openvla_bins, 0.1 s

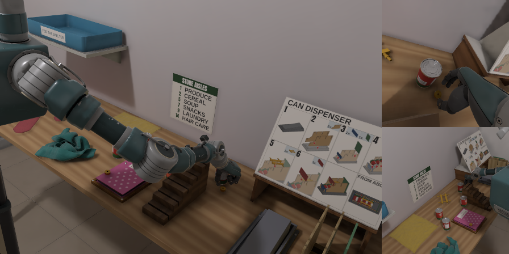R 136 220 1336, -15 81 57, 91 -11 40, 39, tips 14 20 125, 24 74 125, 6 74 125, -10 40 66, -21 39 59. Base. Camera 861, 10 -88 -47

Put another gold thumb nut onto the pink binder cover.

128 129 130 128 128 128 103 128 128 128 128 128 128 128 128 128 128 128 128 128 128 128 128 128 128
